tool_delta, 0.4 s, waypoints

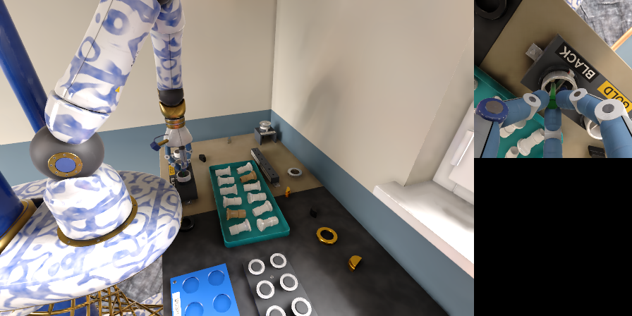R -199 447 676, -1 100 -3, -45 3 89, 7, tips 0 -13 146, 10 6 146, -8 5 146. Base. Camera 1354, -1 53 85, 100 3 0

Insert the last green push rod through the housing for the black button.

R499501519500500500493t500509496i490494494m511493493 B500500500
